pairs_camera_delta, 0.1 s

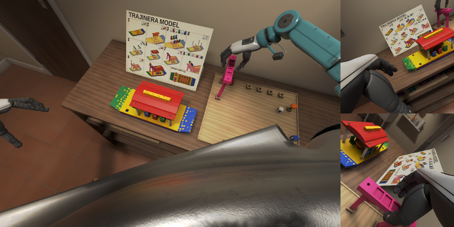R 267 -209 657, -2 45 89, -94 -31 13, 45, tips 15 17 125, 21 77 126, 4 77 125. L -415 36 450, 29 50 82, -27 86 -43, 96, tips 15 12 123, 21 -106 124, 4 -106 125. Base. Head -17 63. Camera 680, 0 -45 -89

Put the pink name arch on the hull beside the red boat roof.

R: position x=+0 y=+7 z=+13 rotation rx=+0.0 ry=+0.1 rz=+0.0 grip=-1 thumb thumb_x=+0 thumb_y=+0 thumb_z=+0 index index_x=+0 index_y=+0 index_z=+0 middle middle_x=+0 middle_y=+1 middle_z=+0 | L: rotation rx=+0.0 ry=+0.0 rz=-0.1 | base forward=+0 left=+0 turn_left=+0.0 | head pan=+0.1 tilt=-0.2
